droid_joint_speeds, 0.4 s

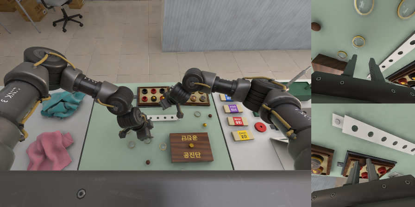R joints 59 19 -84 93 -61 -41 111, 529 -53 60, 33 23 -92, -58 81 -1, 19. L joints 76 14 -120 113 -42 -31 99, 369 26 53, 8 -33 -94, 98 22 0, 33. Torso joints 840. Base. Head 0 58. Camera 119 0 722, 53 0 -85, 0 -100 0

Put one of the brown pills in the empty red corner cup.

[0.10, -0.31, -0.09, -0.51, 0.28, 0.31, -0.58, 0.85, -0.21, -0.19, -0.17, 0.50, -0.22, -0.71, 0.61, 0.70, 0.002, 0.000, 0.000, 0.000, 0.00, 0.00]
